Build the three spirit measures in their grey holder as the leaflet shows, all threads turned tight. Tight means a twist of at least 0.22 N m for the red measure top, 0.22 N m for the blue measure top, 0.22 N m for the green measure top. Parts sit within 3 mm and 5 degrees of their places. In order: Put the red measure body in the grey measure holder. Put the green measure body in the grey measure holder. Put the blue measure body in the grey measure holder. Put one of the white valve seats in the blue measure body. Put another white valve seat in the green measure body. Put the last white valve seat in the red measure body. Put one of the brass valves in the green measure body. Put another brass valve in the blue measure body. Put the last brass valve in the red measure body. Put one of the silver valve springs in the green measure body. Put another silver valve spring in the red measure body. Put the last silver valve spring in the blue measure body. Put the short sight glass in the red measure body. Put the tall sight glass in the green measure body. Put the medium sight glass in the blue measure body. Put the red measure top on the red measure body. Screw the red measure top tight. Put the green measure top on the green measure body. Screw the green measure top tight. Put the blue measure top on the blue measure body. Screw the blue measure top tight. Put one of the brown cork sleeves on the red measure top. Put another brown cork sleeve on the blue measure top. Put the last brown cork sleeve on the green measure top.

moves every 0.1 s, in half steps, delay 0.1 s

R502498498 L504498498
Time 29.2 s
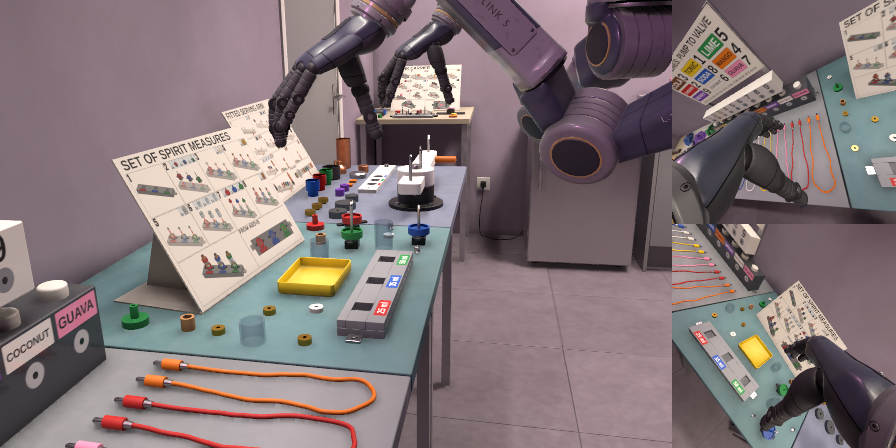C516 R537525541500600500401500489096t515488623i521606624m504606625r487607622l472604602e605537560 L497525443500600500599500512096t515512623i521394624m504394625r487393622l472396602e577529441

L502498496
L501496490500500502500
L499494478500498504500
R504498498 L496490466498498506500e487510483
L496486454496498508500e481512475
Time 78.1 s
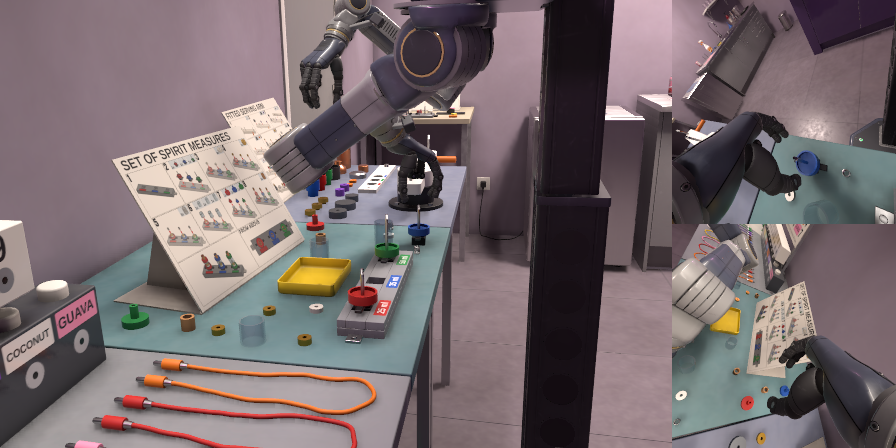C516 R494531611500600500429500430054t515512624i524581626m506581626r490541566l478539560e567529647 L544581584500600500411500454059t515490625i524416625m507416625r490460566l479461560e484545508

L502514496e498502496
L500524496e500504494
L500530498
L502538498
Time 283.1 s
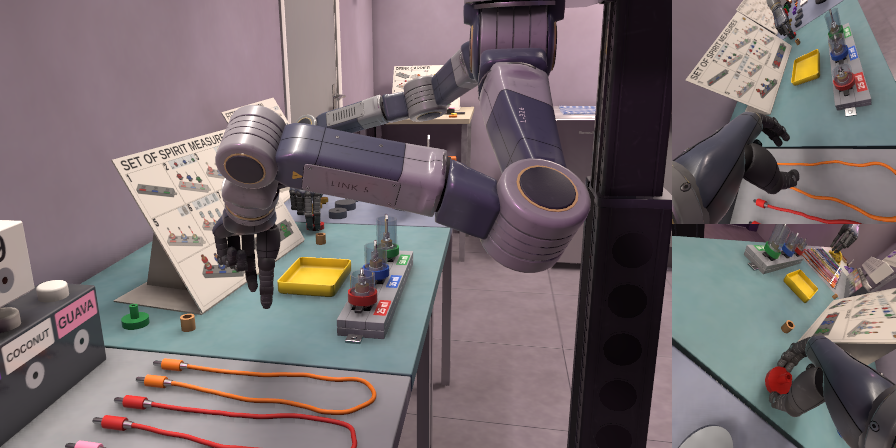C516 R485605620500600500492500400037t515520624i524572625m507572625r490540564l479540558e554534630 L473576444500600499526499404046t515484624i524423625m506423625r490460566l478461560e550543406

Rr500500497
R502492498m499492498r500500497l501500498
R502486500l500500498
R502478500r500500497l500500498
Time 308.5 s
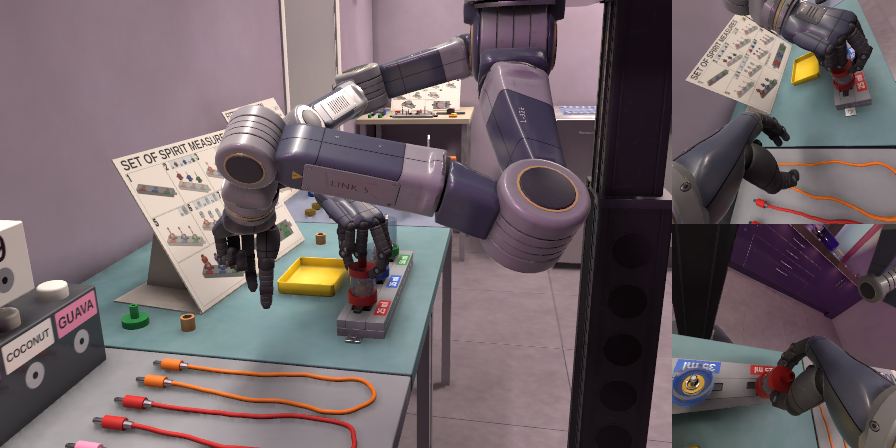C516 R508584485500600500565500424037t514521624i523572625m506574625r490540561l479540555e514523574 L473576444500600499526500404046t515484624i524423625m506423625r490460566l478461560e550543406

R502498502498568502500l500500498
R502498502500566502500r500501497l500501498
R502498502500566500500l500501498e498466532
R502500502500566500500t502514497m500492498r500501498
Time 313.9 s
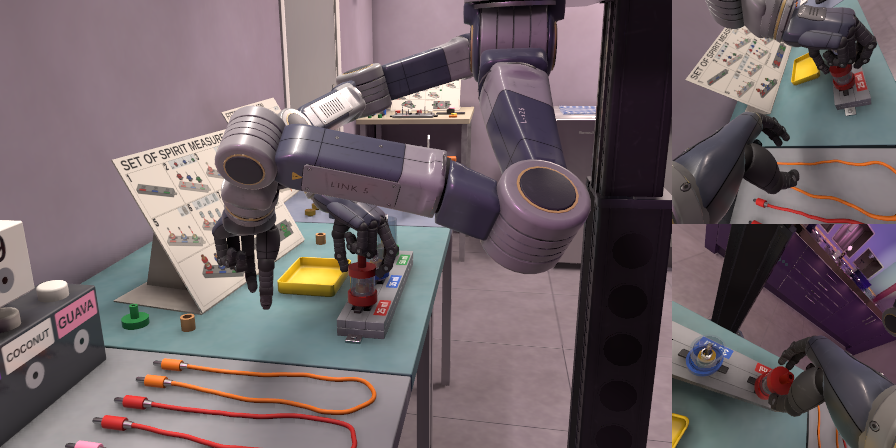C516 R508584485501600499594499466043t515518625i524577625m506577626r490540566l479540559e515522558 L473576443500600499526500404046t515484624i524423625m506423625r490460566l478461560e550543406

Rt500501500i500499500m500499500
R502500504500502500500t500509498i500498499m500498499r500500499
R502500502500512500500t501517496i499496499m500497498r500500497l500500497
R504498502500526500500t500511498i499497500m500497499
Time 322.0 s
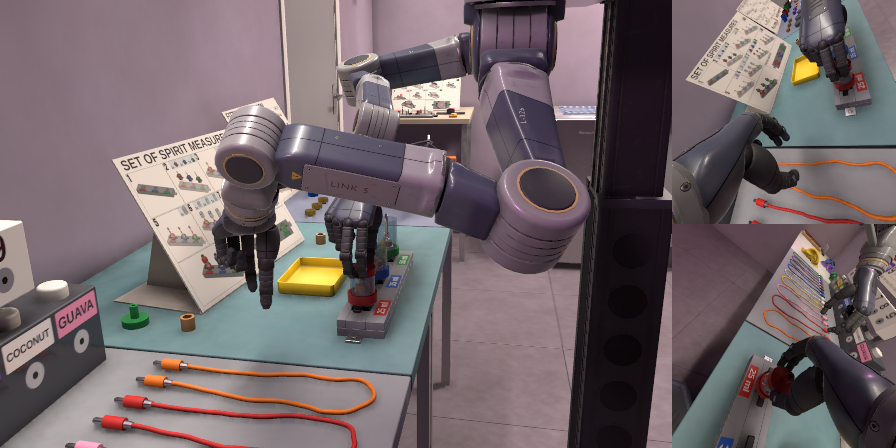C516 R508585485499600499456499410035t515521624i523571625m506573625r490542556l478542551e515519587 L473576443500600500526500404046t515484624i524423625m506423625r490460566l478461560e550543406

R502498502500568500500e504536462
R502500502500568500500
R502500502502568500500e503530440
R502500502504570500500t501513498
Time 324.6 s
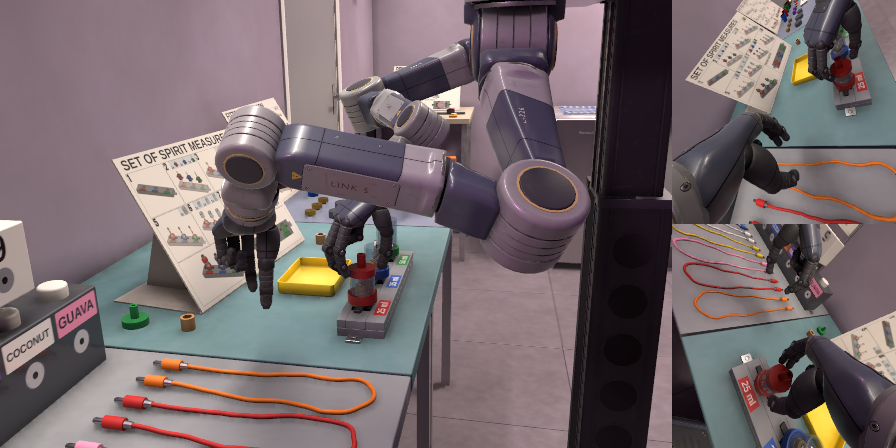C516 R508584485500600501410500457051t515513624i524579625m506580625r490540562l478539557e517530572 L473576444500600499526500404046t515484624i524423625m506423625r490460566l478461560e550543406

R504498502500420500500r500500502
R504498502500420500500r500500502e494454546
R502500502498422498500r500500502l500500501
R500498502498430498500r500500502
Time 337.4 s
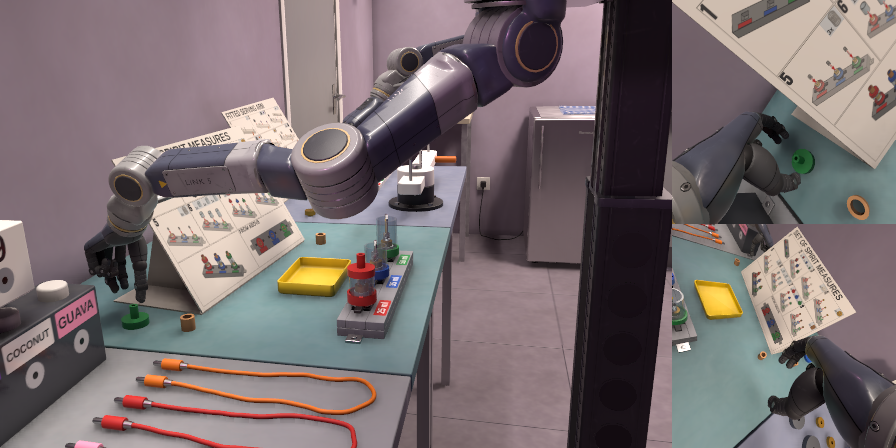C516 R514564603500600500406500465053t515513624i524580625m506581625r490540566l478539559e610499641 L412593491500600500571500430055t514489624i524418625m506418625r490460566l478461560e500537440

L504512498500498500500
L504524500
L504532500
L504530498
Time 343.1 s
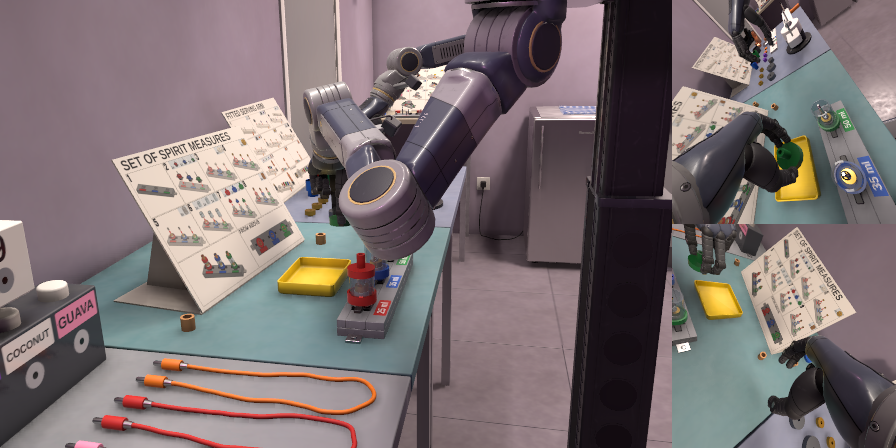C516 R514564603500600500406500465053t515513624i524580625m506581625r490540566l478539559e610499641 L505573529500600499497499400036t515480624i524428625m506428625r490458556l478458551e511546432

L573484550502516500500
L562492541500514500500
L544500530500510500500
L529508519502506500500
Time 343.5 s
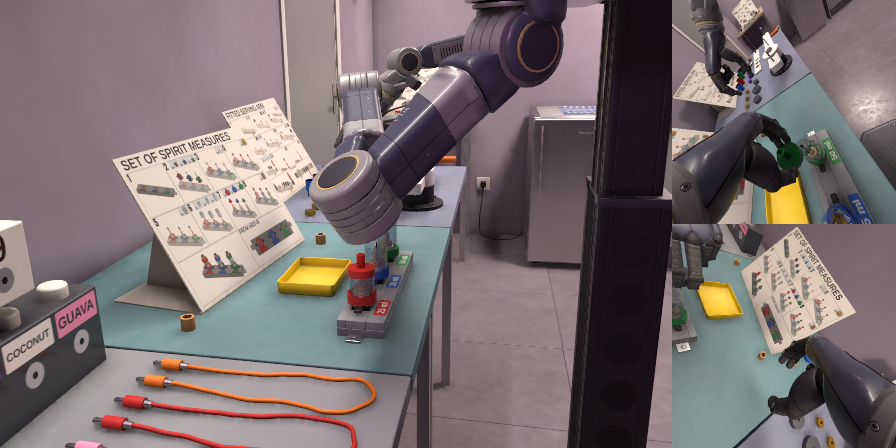C516 R514564603500600500406500465053t515513624i524580625m506581625r490540566l478539559e610499641 L519571539500600499486499401036t515480624i524428625m506428625r490458556l478458551e505545441

L516510507
L506510500
L502508496
L500504496
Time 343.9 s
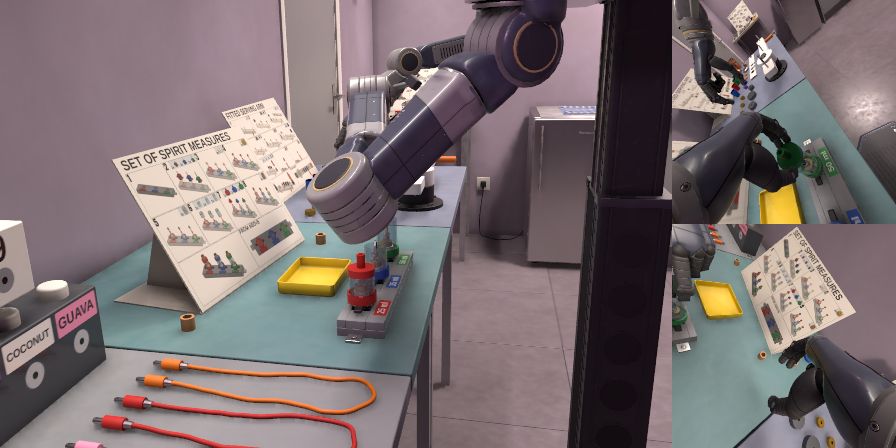C516 R514564603500600500406500465053t515513624i524580625m506581625r490540566l478539559e610499641 L522573542500600500483500401036t515480624i524428625m506428625r490458556l478458551e504547444

L500502498
hold
hold
hold
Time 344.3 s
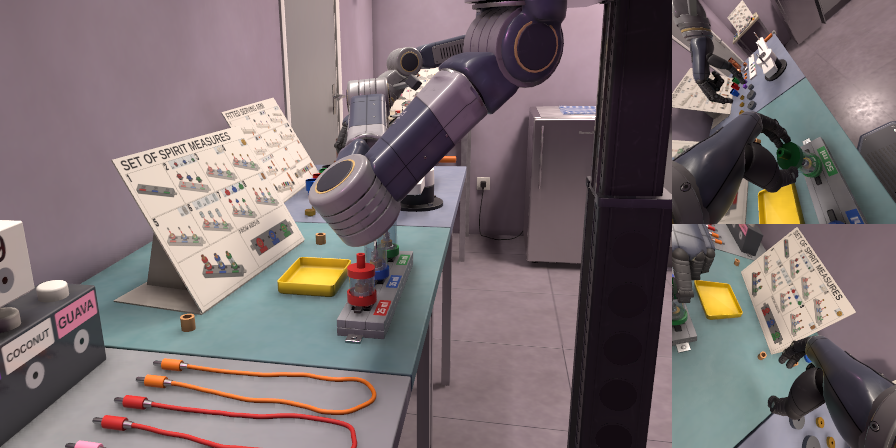C516 R514564603500600500406500465053t515513624i524580625m506581625r490540566l478539559e610499641 L522574541500600500483500401036t515480624i524428625m506428625r490458556l478458551e505547444

hold
hold
L500500496
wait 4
L502500496
L502502494
L502504496
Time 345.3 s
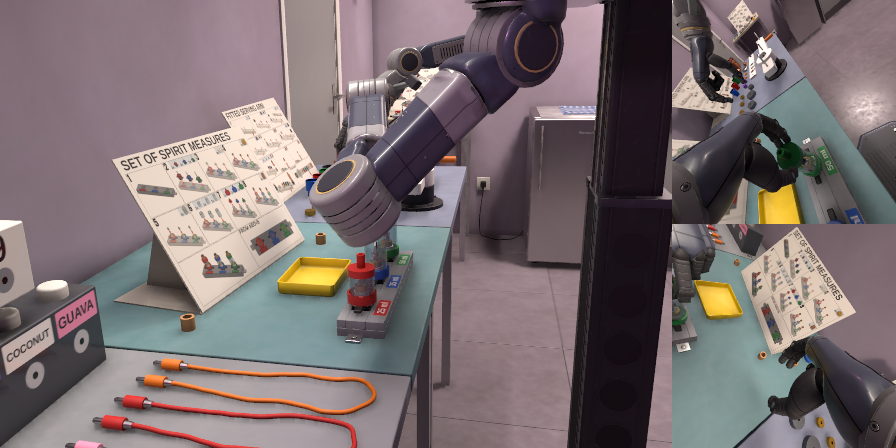C516 R514564603500600500406500465053t515513624i524580625m506581625r490540566l478539559e610499641 L522574541500600500483500401036t515480624i524428625m506428625r490458556l478458551e505547443

L502506498
L502506498
L502504498
L502504498
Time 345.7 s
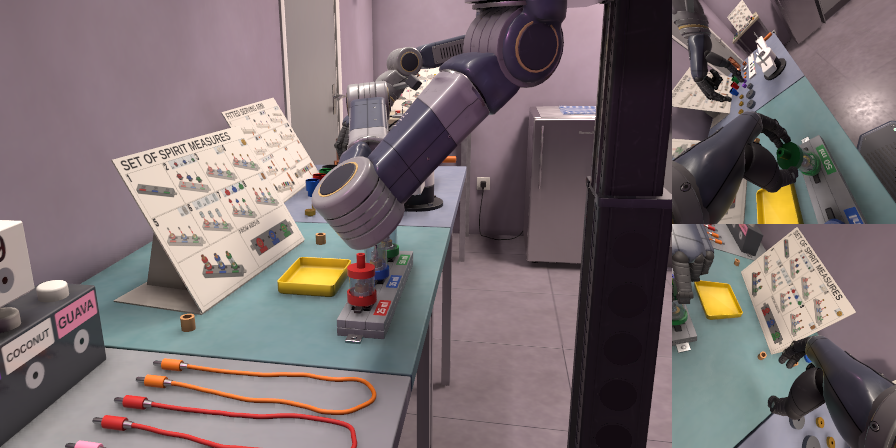C516 R514564603500600500406500465053t515513624i524580625m506581625r490540566l478539559e610499641 L522575541500600500483500401036t515480624i524428625m506428625r490458556l478458551e506548442

L502506498
hold
L500504498
hold
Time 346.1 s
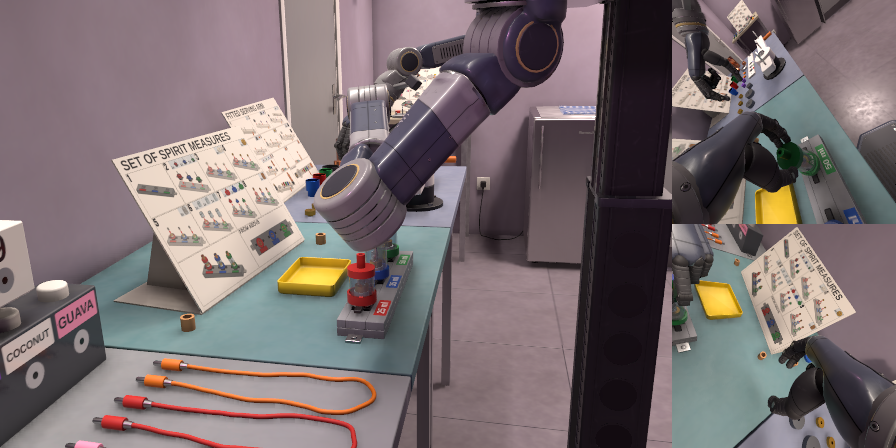C516 R514564603500600500406500465053t515513624i524580625m506581625r490540566l478539559e610499641 L522576541500600500483500401036t515480624i524428625m506428625r490458556l478458551e507549442

hold
L502500496
hold
L502500498
hold
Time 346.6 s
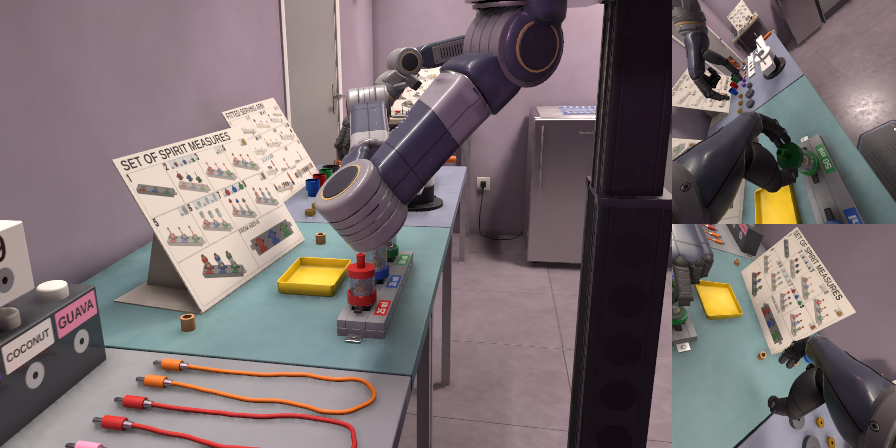C516 R514564603500600500406500465053t515513624i524580625m506581625r490540566l478539559e610499641 L522577541500600500483500401036t515480624i524428625m506428625r490458556l478458551e507549442

L502500498500508500500t502483497r500499500
L502500498500522500500
L502500498500538500500
L502500498500554500500
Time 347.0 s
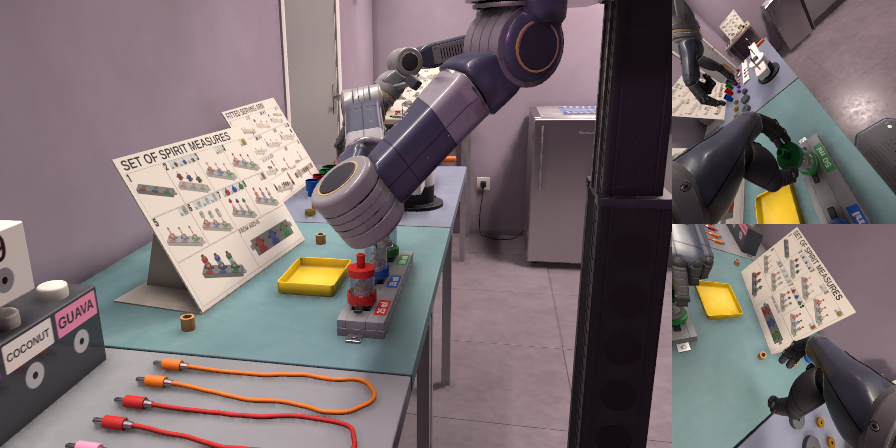C516 R514564603500600500406500465053t515513624i524580625m506581625r490540566l478539559e610499641 L522577541500600500467500406036t516479624i524427625m506428625r490457556l478458551e505546443

L500500498500566500500
L500500498500568500500
L502500498500568500500e468472546
R502498498 L502500498500568500500
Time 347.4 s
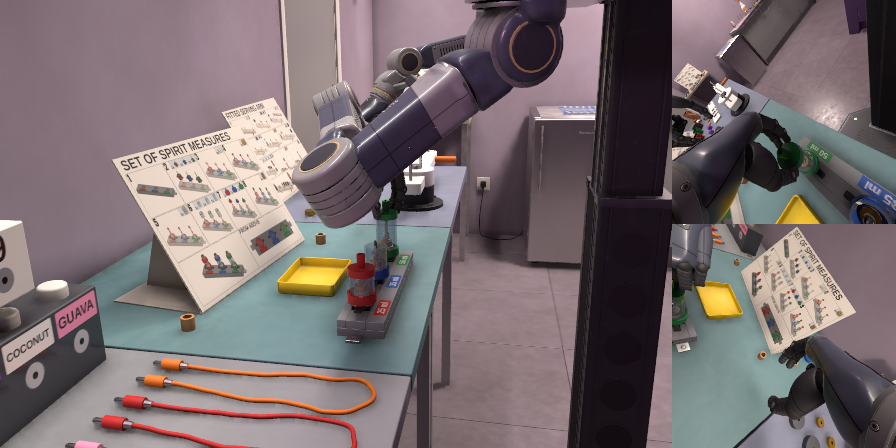C516 R514564603500600500406500465053t515513624i524580625m506581625r490540566l478539559e610499641 L522577541500600500425500434036t516479624i524427625m506428625r490457556l478458551e498541451

L502500498500568502500
L502500498500568502500
L500500498500568500500e479474561
L500500496500568500500
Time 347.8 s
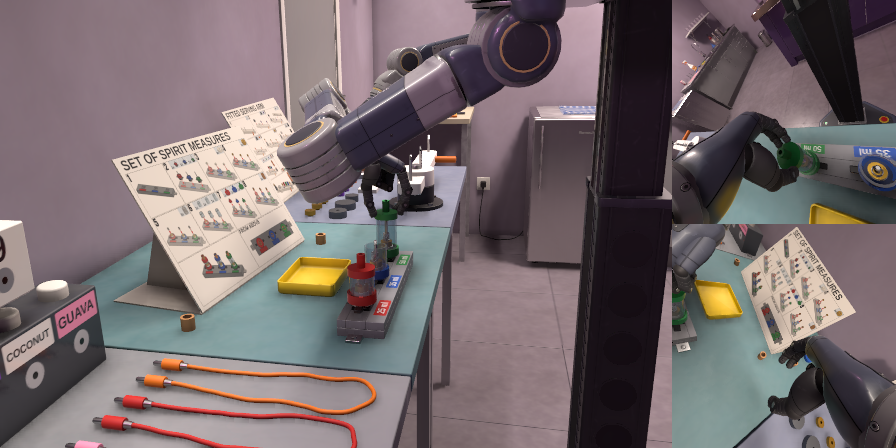C516 R514564603500600500406500465053t515513624i524580625m506581625r490540566l478539559e610499641 L522577541500600500403500474036t516479624i524427625m506428625r490457556l478458551e494537461

L502500496500560500500
L502500498500544500500
L500500498500528502500t500491499i500505499m500504499
Lt499500500i500501500m500501500
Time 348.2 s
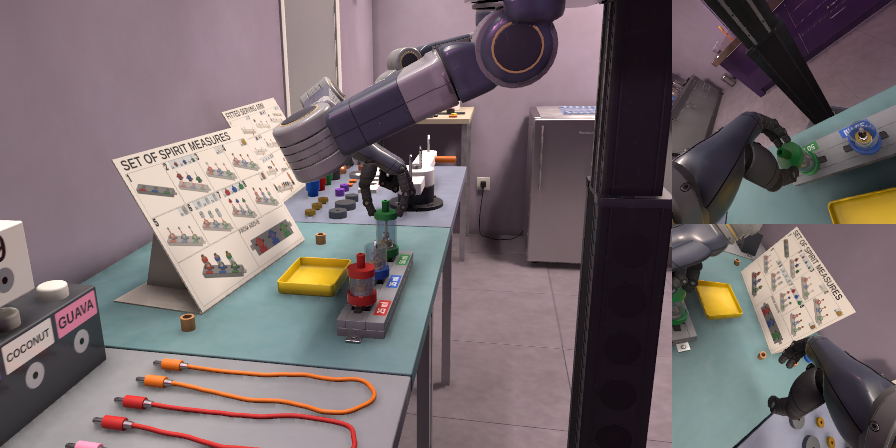C516 R514564603500600500406500465053t515513624i524580625m506581625r490540566l478539559e610499641 L522577541500600500401500514036t516479624i524427625m506428625r490457556l478458551e492533472

L502500498500500500500t500501500i500498500m500498500
Lt500502500i500497500m500497500
L502504498500492500500t500503500i500496500m500496500e498496492
L502506498500480500500t500506500i500494500m500493500r500501502l500501501
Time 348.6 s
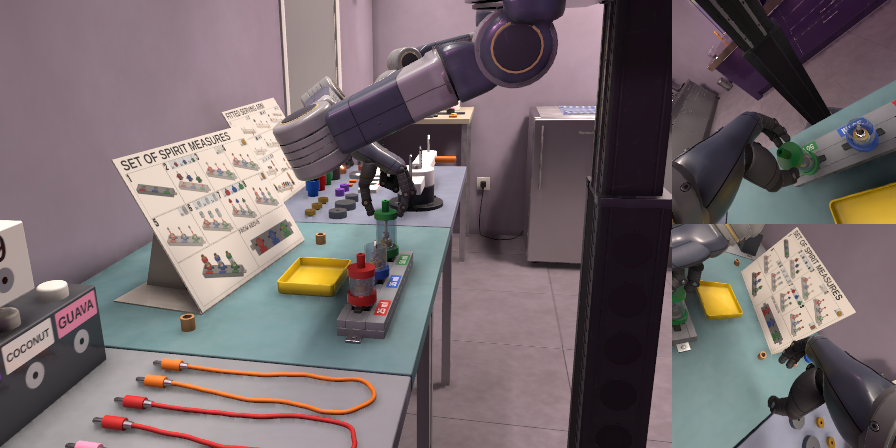C516 R514564603500600500406500465053t515513624i524580625m506581625r490540566l478539559e610499641 L522577541500600500401500513042t516482625i524424626m506425625r490457556l478458551e491532473

L502506496500470500500r500500504l500500503
L502502496502464500500i500497500r500501504l500501504
L502500498502450502500m500499500r500502507
L500500498500430502500t499500500l501502505e515522435
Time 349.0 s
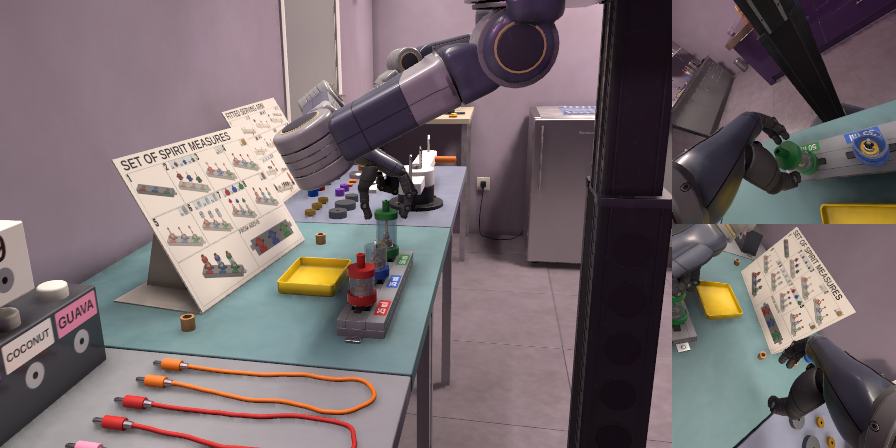C516 R514564603500600500406500465053t515513624i524580625m506581625r490540566l478539559e610499641 L522578541500600500401500490052t516487625i524420626m506419625r490458560l478459554e492535468

L500500496500418500500l501502503
L502498496500416500500r500500502l501501503
L502498498500414500500e533524432
L502498498502414500500r500500501l500500501
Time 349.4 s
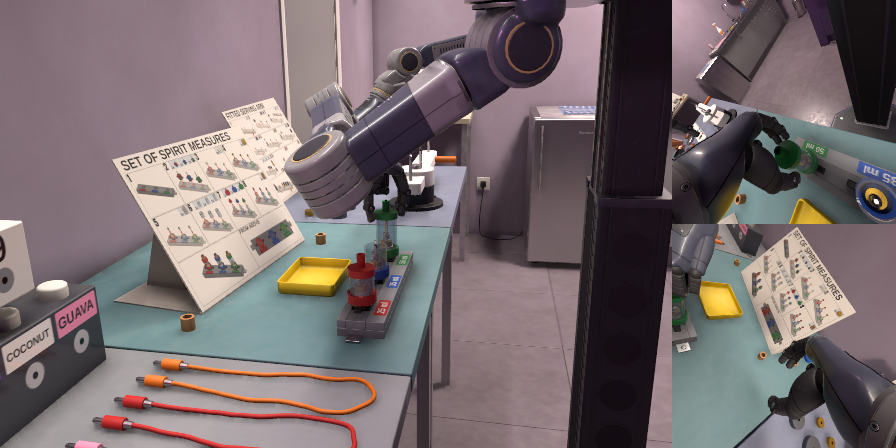C516 R514564603500600500406500465053t515513624i524580625m506581625r490540566l478539559e610499641 L522578541499600499425499434052t515487625i524420626m506419625r490460565l479461558e497540453

L502498498502416500500l500500501
L504500498500416500500
L504500498500414500500
L502500500500414500500
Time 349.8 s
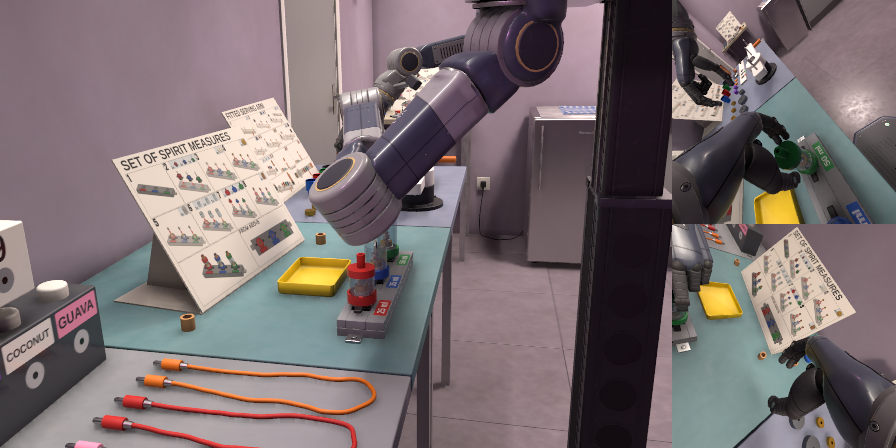C516 R514564603500600500406500465053t515513624i524580625m506581625r490540566l478539559e610499641 L522578541500600500481500402052t515487625i524420626m506419625r490460566l478461559e505546442

L500498500500414500500
L500498498500414500500
L500500498500414500500
L500502498498414502500e526544577
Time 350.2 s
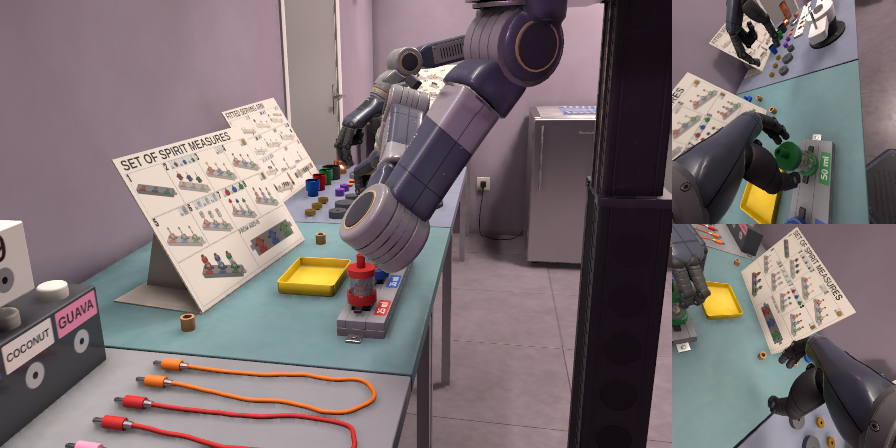C516 R514564603500600500406500465053t515513624i524580625m506581625r490540566l478539559e610499641 L522578541501600501553500415052t515487625i524420626m506419625r490460566l478461559e517561449

L502502498498424502500t500492500i500505500m500508500
L502502498498442500500t500490500m500510500
L502502496498464500500t500495500i500505500m500505500
Li500506500m500504500
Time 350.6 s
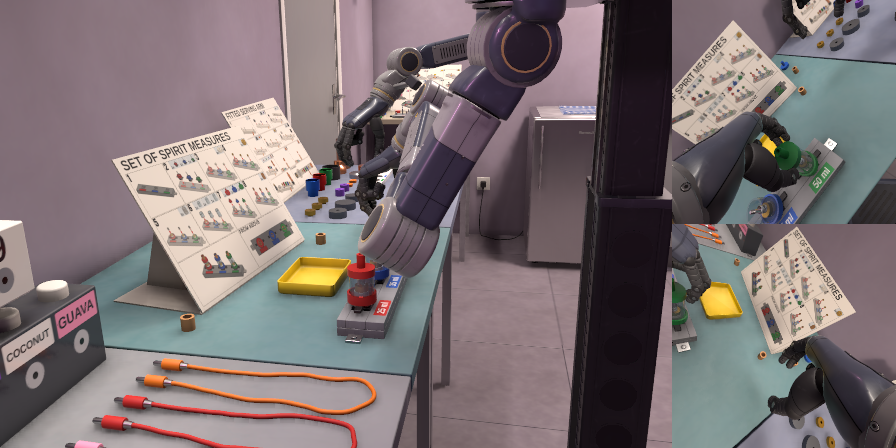C516 R514564603500600500406500465053t515513624i524580625m506581625r490540566l478539559e610499641 L522578541501600501583500444040t515481625i524424626m506426625r490460566l478461559e520566460

Lt500499500i500501500m500501500
L500500498498502500500t501492498i499503499m500504499r500500499l501500499
L502500498498510500500t501484497i499504499m500506498r500500497l501500497
L502500498500522500500t501481496i499507499m500508498
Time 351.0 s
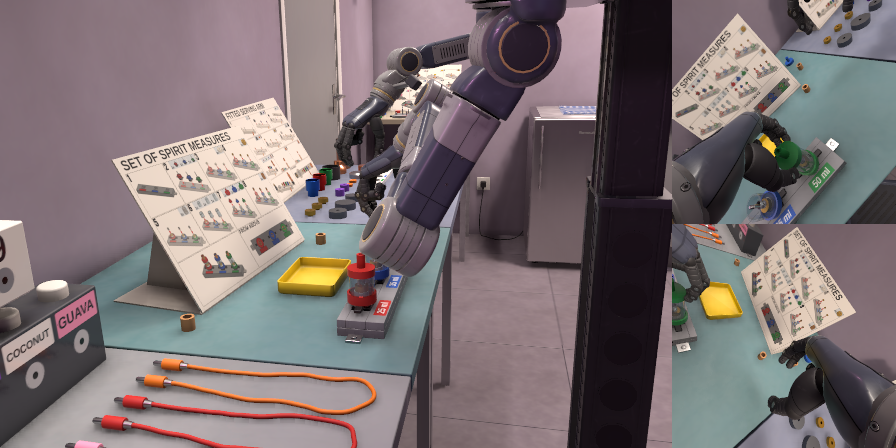C516 R514564603500600500406500465053t515513624i524580625m506581625r490540566l478539559e610499641 L522578541500600500584500446038t515480624i524427625m506427625r490460566l479461559e521566463

L502500498500538500500t501484497m500508498r500500497e484484459
L502500496500554500500t500486497r500500497l501500498
L502500496500562500500t500489498i500506499m500507498l501499498
L502500498500564500500t500487497i500507499m500508498r500500497l501499498
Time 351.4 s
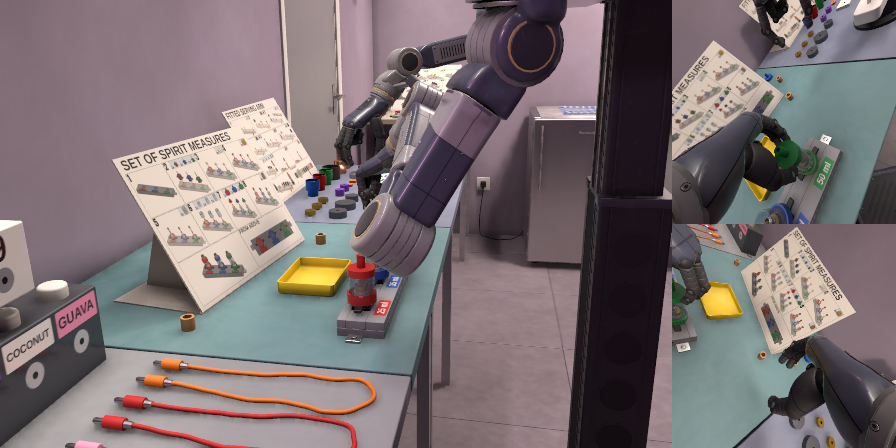C516 R514564603500600500406500465053t515513624i524580625m506581625r490540566l478539559e610499641 L522578541500600499562499421036t515478624i523427625m506427625r490460562l479461556e518563455

L502500498502564500500t500485497r500500497l500500498e469458449
L502500498502564498500t500483496i499508498m500509497l500500498
L500498498500564498500r500499497l500500498
L500498498500564500500l500499498
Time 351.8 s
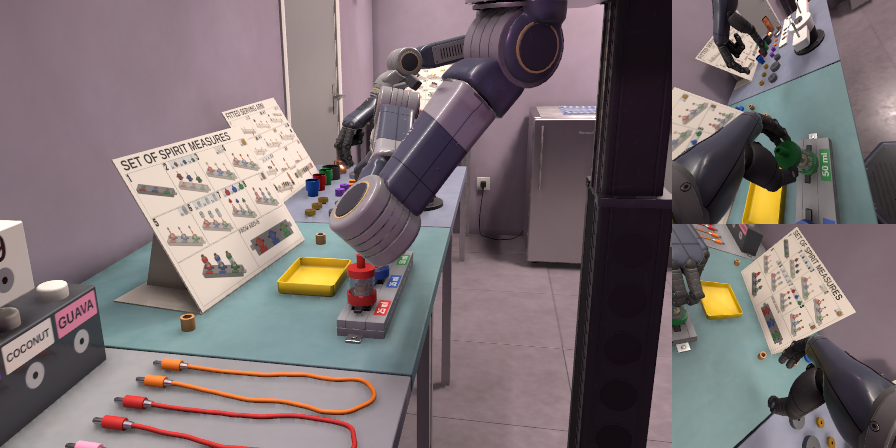C516 R514564603500600500406500466053t515513624i524580625m506581625r490540566l478539559e610499641 L522578541500600499517499401036t515479624i524428625m506428625r490460559l479460553e511554444

L502498498502566500500
L502498498502566500500
L502498498500564500500r500499499l500499499
L502498498500564500500t499486497i499506499m500507498
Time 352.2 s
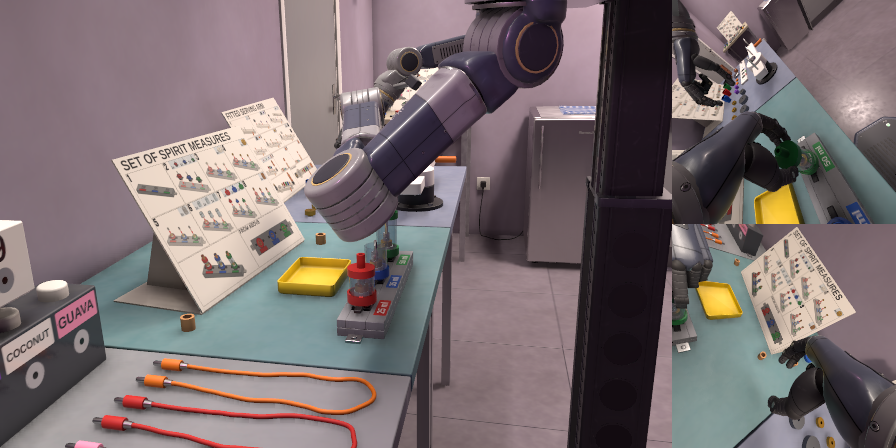C516 R514564603500600500406500465053t515513624i524580625m506581625r490540566l478539559e610499641 L522578541500600500462499407036t515479624i524428625m506428625r490459557l479459551e502543443

L502498500500566500500t499487497i499505499
L502500498500566500500t499488498m500506499r499499499
L502500498500564500500
L502498498500564500500r500499499
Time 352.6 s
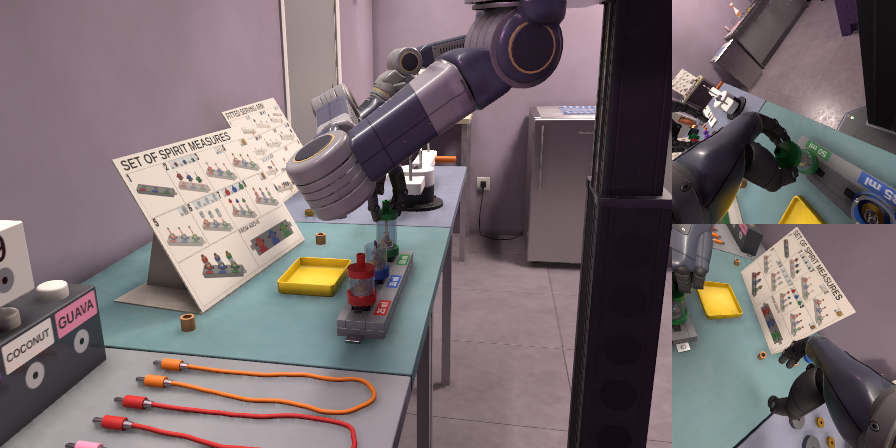C516 R514564603500600500406500465053t515513624i524580625m506581625r490540566l478539559e610499641 L522578541500600500423500437036t515479624i524428625m506428625r490458556l478458551e497539451

L502498498500564500500e477476555
L502498498500564500500
L502500498500564500500
L502500498500566500500i500505499e485476563
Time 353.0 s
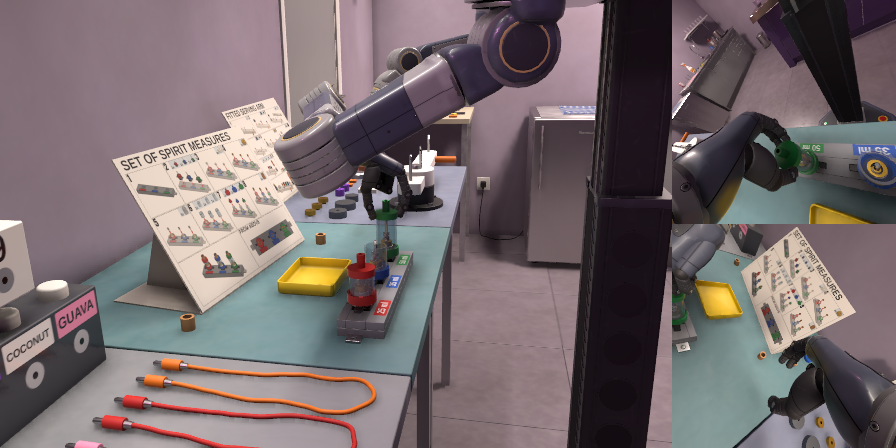C516 R514564603500600500406500465053t515513624i524580625m506581625r490540566l478539559e610499641 L522578541500600500402500481036t515479625i523428625m506428625r490457556l478458551e492535464

L502498498500558500500t499489497
L502498498500544500500
L502498496500526502500t499489498
L502498496500510502500
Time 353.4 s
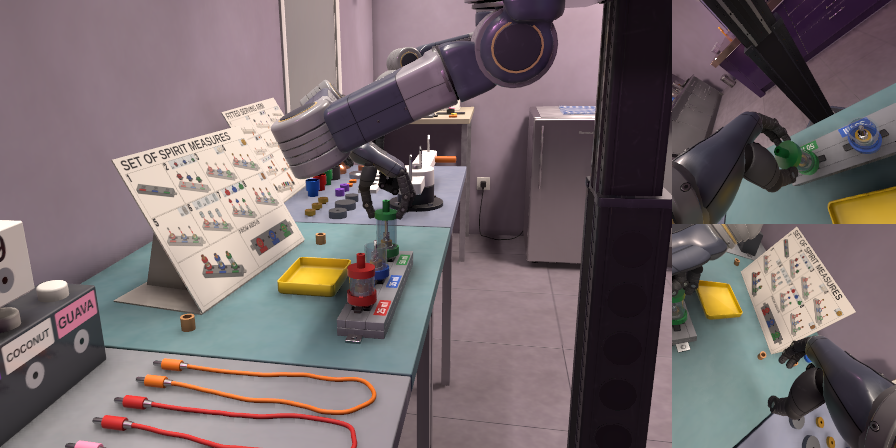C516 R514564603500600500406500465053t515513624i524580625m506581625r490540566l478539559e610499641 L522578541501600500401501514036t515479624i524428625m506428625r490457556l478458551e491532472

hold
hold
L500500498500500500500
Lt500488498
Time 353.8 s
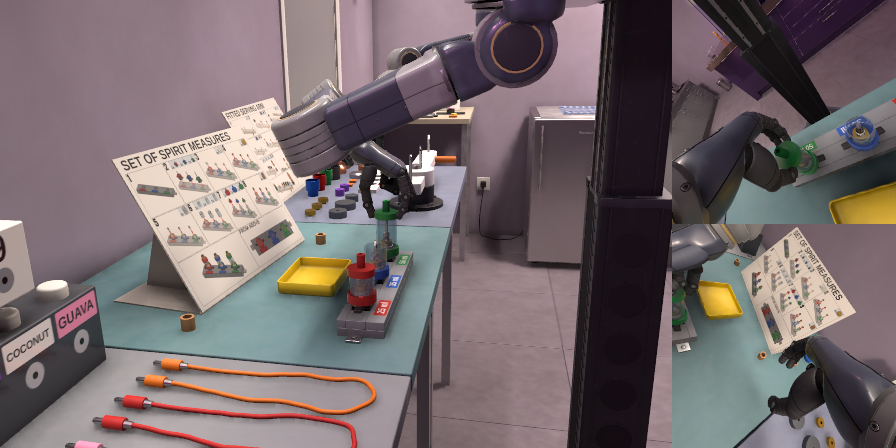C516 R514564603500600500406500465053t515513624i524580625m506581625r490540566l478539559e610499641 L522578541500600500401500516036t514479624i524428625m506428625r490457556l478458551e491531474

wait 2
Lt500494499i500502500m500503499
L502498498500498500500t500501500i500501500m500501500
Lt500502500i500498500m500498500
L502498498500496502500t500503500i500497500m500497500
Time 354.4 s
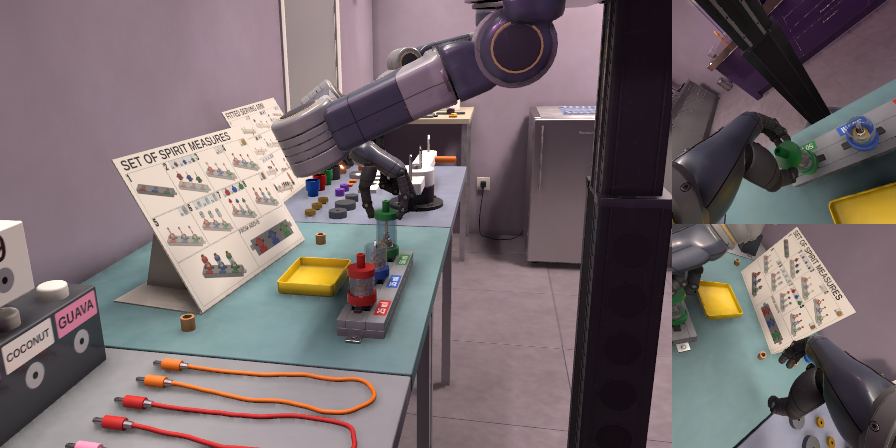C516 R514564603500600500406500465053t515513624i524580625m506581625r490540566l478539559e610499641 L522578541500600500401500516038t515481625i524427625m506427626r490457556l478458551e491531474

L502498498500482502500t500503500i500496500m500496500
L500500496500464500500t500506500i500494500m500493500r500501502l500501501e502508466
L500500496500444500500t500505500m500495500r500502506l500502505
L502500496500428500500t500503500r500502505l500501504
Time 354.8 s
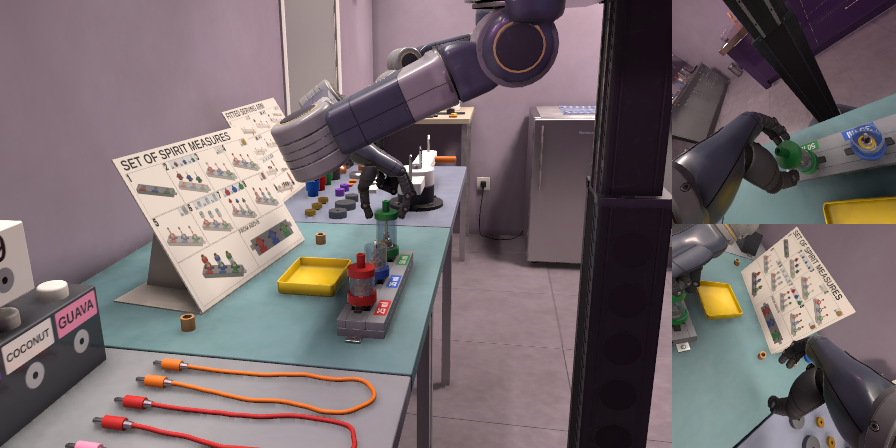C516 R514564603500600500406500465053t515513624i524580625m506581625r490540566l478539559e610499641 L522578541500600499400500496048t514485625i524422625m506421626r490458556l478459551e491532470

L502498496502422500500l501502504e518524427
L502498498502422500500r500500502l501501504
L502500498500422500500r500500502l501501504
L502500498500422500500l500499503e527518441
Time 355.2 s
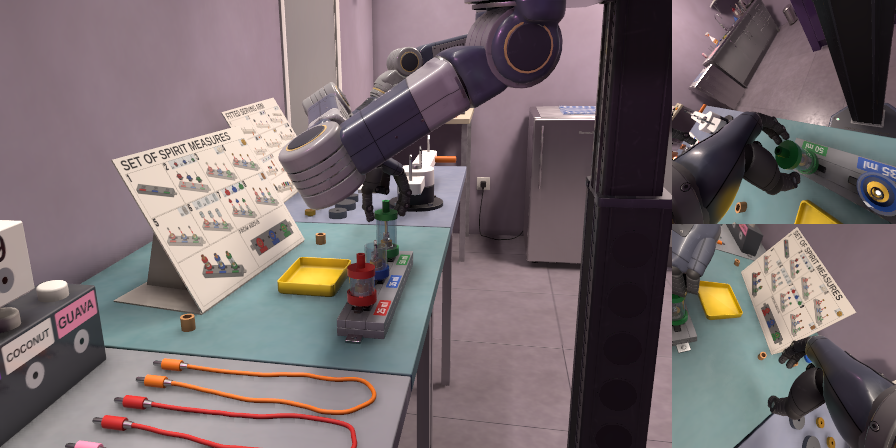C516 R514564603500600500406500465053t515513624i524580625m506581625r490540566l478539559e610499641 L522578541500600500420500440052t514487625i524420625m506420626r490460562l479461557e495538454

L502498498500422500500r500500502l500500502
L502498498500422500500r500500502l500500501
L502500498502422500500
L502500498502420500500r500500502
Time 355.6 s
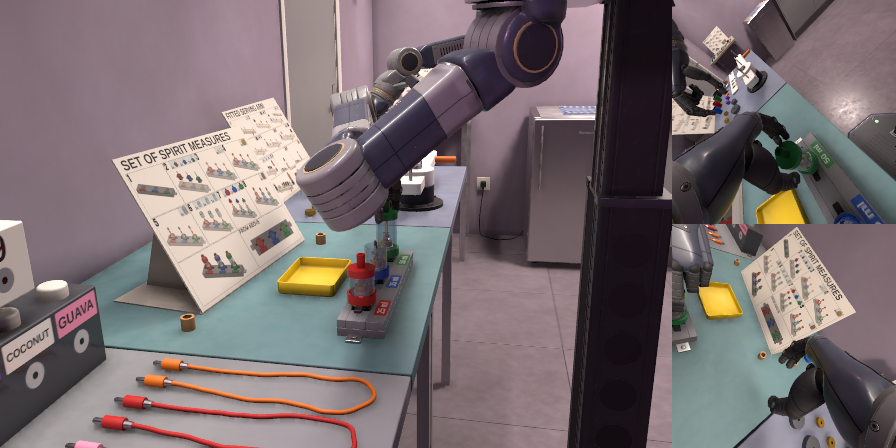C516 R514564603500600500406500465053t515513624i524580625m506581625r490540566l478539559e610499641 L522578541500600500475500403052t514487625i524420625m506420626r490460564l479461559e503544441

L502498498500420500500
L500498498498422500500
L500500498498422500500
L502500498500420502500
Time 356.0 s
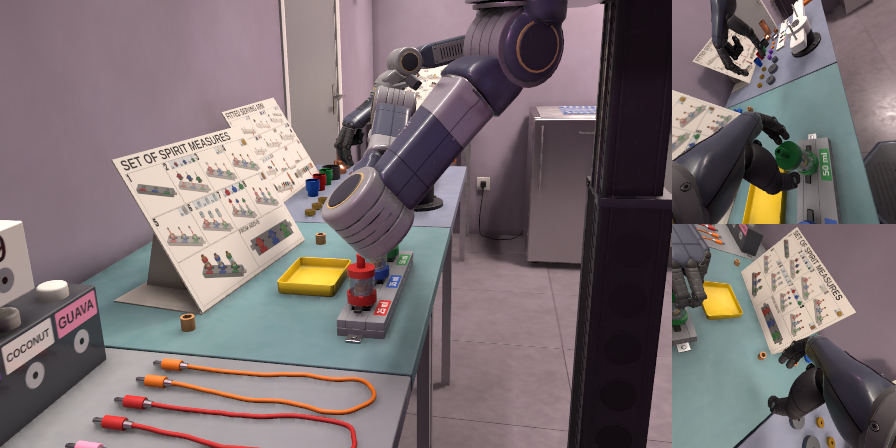C516 R514564603500600500406500465053t515513624i524580625m506581625r490540566l478539559e610499641 L522578541501600500527500404052t514487625i524420625m506420626r490460566l479461559e509551443

L502500498500420502500
L502500498498424500500t501496500i500504500m500505500
L502502496498438500500t501490500i500505500e518526569
L502502496498454502500t500495500m500505500
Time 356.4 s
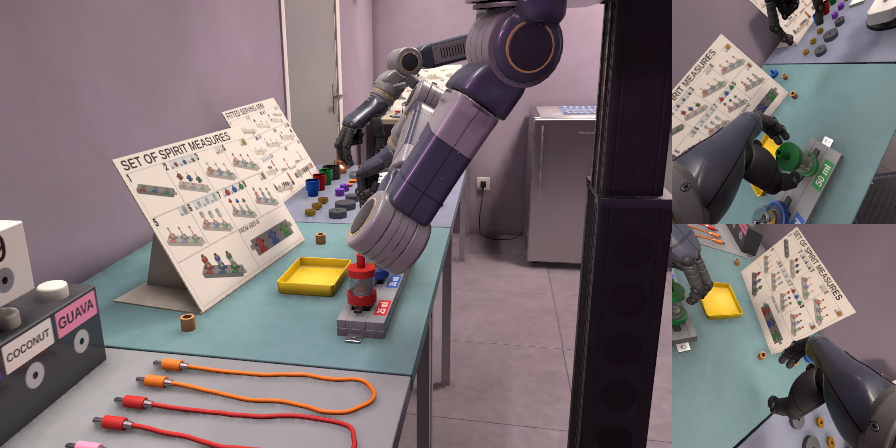C516 R514564603500600500406500465053t515513624i524580625m506581625r490540566l478539559e610499641 L522578541501600501576500435048t515485625i524422625m506422626r490460566l479461559e516562456

L500502496498476502500t500495500i500505500m500506500
Lt500496500i500504500
L502500496498502500500t500499500i499504500
L502500498498506500500t500494499i499501500m500502499
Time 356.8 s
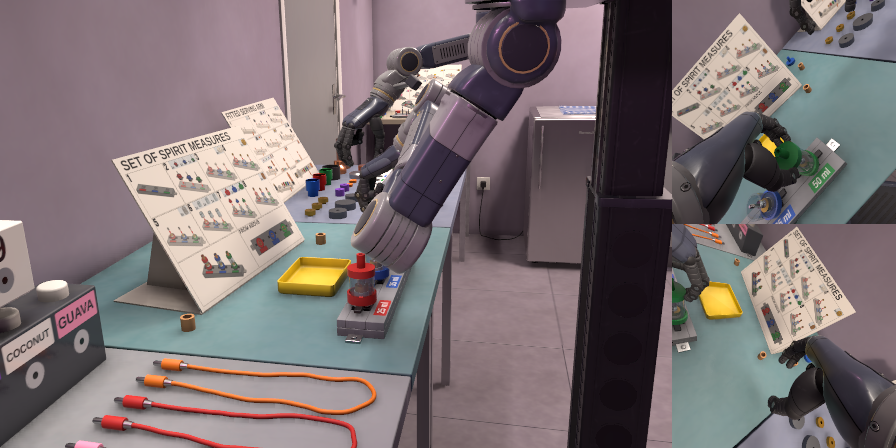C516 R514564603500600500406500465053t515513624i524580625m506581625r490540566l478539559e610499641 L522578540500600500585500447038t515481625i524427625m506427626r490460566l479461559e518564463

L502500498500516500500t501487497i499504499m500505498r500500497l500499498
L502500498500530500500t501481496i499506499m500507498l501500497
L500500498500546500500t501483496m500507497
L500500498500558500500t500483496i499509498m500510497r500500497l501499498e477468439
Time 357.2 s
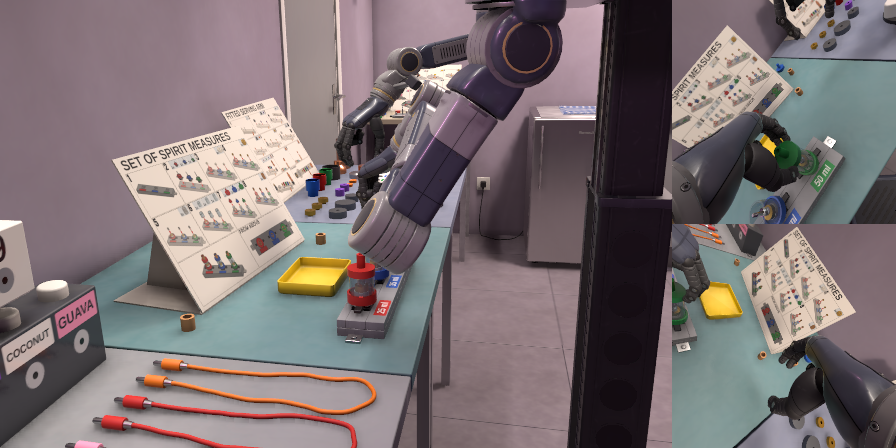C516 R514564603500600500406500465053t515513624i524580625m506581625r490540566l478539559e610499641 L522578541500600500575500434036t516479624i524427625m506428625r490460563l479461557e517563459

L502500496500564500500l501500498
L502500498500566500500r500500497l500500498
L502500498500564498500r500500497l500500498
L502498498502564498500
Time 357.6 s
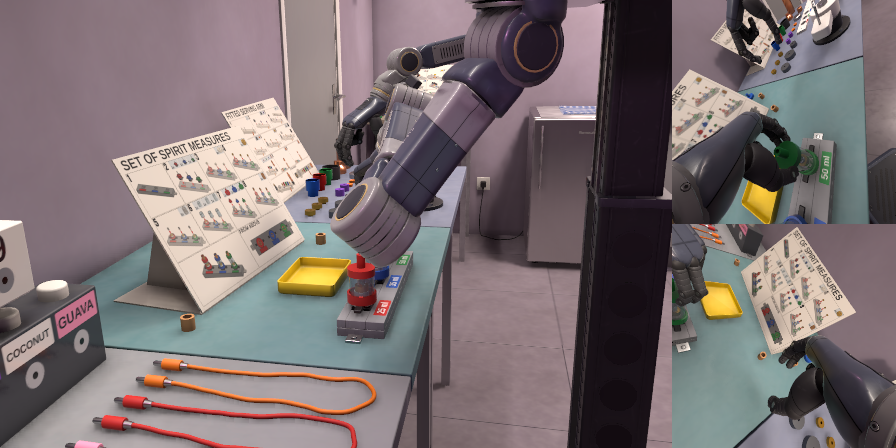C516 R514564603500600500406500465053t515513624i524580625m506581625r490540566l478539559e610499641 L522578541500600499535499406036t516479624i524428625m507428625r491460560l479461555e512556447

L500498498502566500500t499483496r499499497l500499498
L500498498500564500500
L500498498500564500500
L502500500502566498500m499509498r500499499l500499498
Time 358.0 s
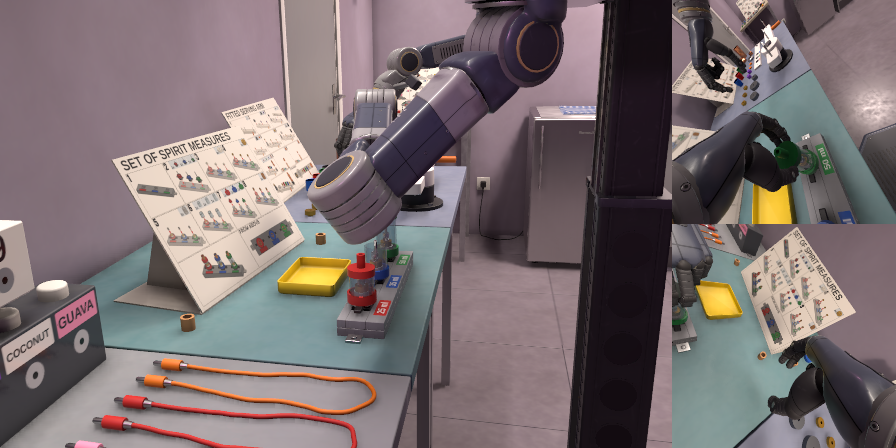C516 R514564603500600500406500465053t515513624i524580625m506581625r490540566l478539559e610499641 L522578541500600499480499402036t516479624i524428625m507428625r490459557l479460553e503543441

L502498500500566498500
L502498498500564500500
L500500498500564500500t499483496i500508499r500499499
L502500498500566500500e472478545
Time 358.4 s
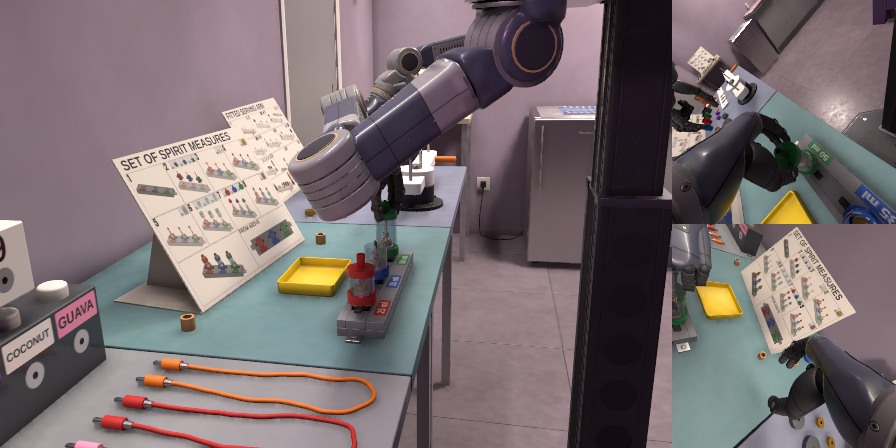C516 R514564603500600500406500465053t515513624i524580625m506581625r490540566l478539559e610499641 L522578541500600500436500423035t515479624i524428625m506428625r490458556l478459551e497538447

L502498498500566500500
L500498498500564500500
L502500498500564500500
L502500498500564502500e483480561
